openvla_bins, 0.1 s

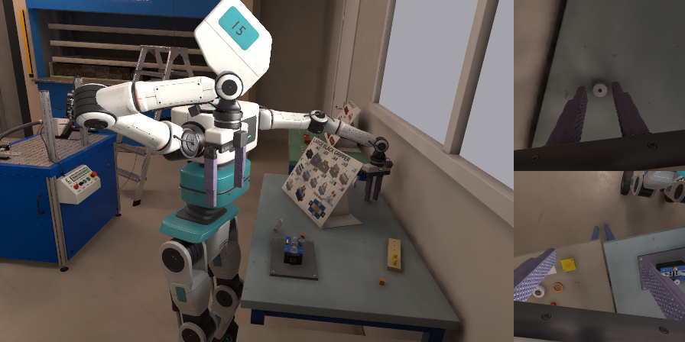R -78 51 897, -6 94 33, 42 -28 86, 128. L 534 126 1677, -6 94 33, -92 8 -39, 38. Base. Camera 678, 6 -94 -33

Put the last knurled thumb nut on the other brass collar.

128 128 128 128 128 128 255 128 130 129 128 127 128 0 128 128 128
